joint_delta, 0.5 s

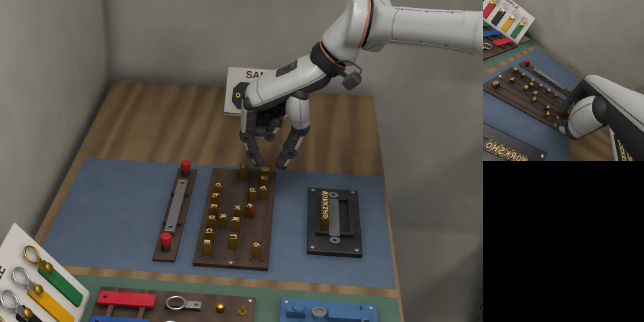R joints 32 7 97 19 63 -83, 608 -196 77, 2 2 -100, 95 30 3, 6, tips 22 47 177, 22 87 178, 9 62 105, -14 57 94, -30 55 85. Torso joints 285. Base. Camera 170 947 799, 34 -79 -51, -91 -41 3

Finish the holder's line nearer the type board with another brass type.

R497606390518490495501t500500500i500500500m500500500r500500500l500500499
